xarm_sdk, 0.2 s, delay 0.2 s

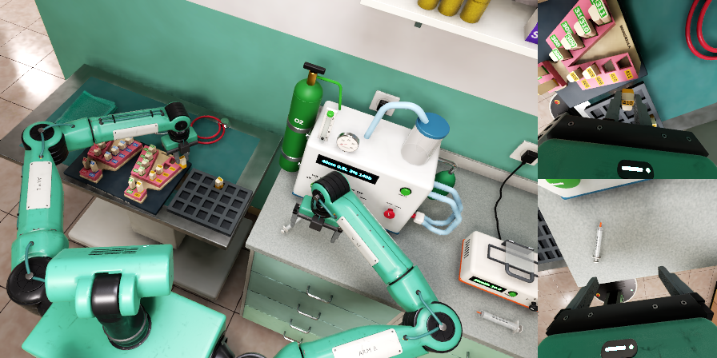R 512 -264 257, 0 0 -100, 0 -100 0, 110. L 676 251 108, 0 0 -100, 80 -60 0, 23. Camera -79 -243 1248, 57 13 -81, 36 -93 11
right.set_servo_cartesian([512.2, -264.1, 256.6, 180.0, 0.1, 0.0])
right.set_gripper_position(850)
left.set_servo_cartesian([676.0, 251.1, 107.5, -180.0, 0.3, 53.1])
left.set_gripper_position(174)

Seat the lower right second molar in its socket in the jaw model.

right.set_servo_cartesian([512.1, -264.2, 256.7, 180.0, 0.1, 0.0])
left.set_servo_cartesian([668.4, 289.1, 107.4, -180.1, 0.3, 12.8])
left.set_gripper_position(136)
